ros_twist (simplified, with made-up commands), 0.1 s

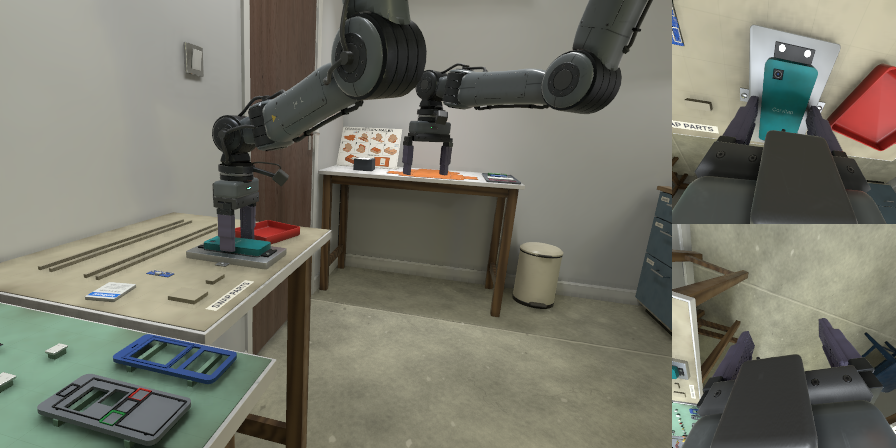R 462 -119 165, 0 0 -100, 0 -100 0, 94. L 314 361 35, 0 0 -100, 86 -51 0, 70. Base. Camera -489 376 268, 94 -26 -24, -25 -97 4

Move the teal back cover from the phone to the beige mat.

right_twist: {linear: {x: 0.000, y: 0.000, z: 0.000}, angular: {x: 0.00, y: 0.00, z: 0.00}}
right_gripper: {position: 0.094}
left_twist: {linear: {x: -0.004, y: 0.008, z: 0.003}, angular: {x: -0.01, y: 0.03, z: 0.00}}
left_gripper: {position: 0.030}
cmd_vel: {linear: {x: 0.000, y: 0.000}, angular: {z: 0.00}}
